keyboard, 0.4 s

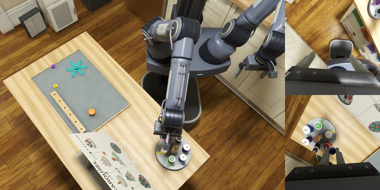R 146 1029 321, 0 100 1, -100 0 10, 19. L 514 890 560, 0 100 0, -100 0 -1, 110. Base. Camera 1185, 4 89 45, 100 -5 0

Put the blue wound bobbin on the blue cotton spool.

R> d69 r2 s60 x19
